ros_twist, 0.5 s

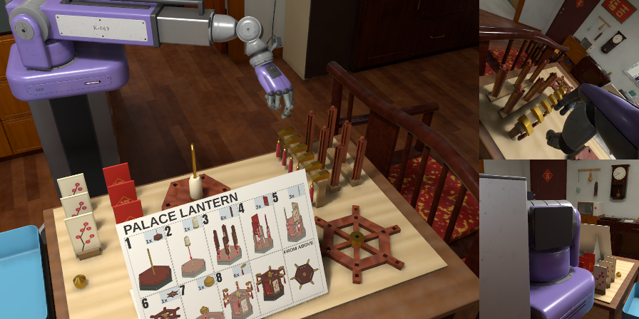R 403 608 1008, 5 0 -100, 92 39 4, 38, tips 15 21 122, 24 74 123, 6 74 123, -8 31 78, -18 32 70. Base. Camera 1517 211 1803, -75 19 -64, 25 97 -1

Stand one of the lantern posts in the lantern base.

twist: {linear: {x: -0.021, y: 0.165, z: -0.008}, angular: {x: -0.17, y: -0.04, z: 0.75}}
gripper: {position: 0.039}
thumb: {thumb_x: 0.000, thumb_y: 0.000, thumb_z: 0.000}
index: {index_x: 0.000, index_y: 0.000, index_z: 0.000}
middle: {middle_x: 0.000, middle_y: 0.000, middle_z: 0.000}
ring: {ring_x: 0.000, ring_y: 0.000, ring_z: 0.000}
little: {little_x: 0.000, little_y: 0.000, little_z: 0.000}
cmd_vel: {linear: {x: 0.000, y: 0.000}, angular: {z: 0.000}}
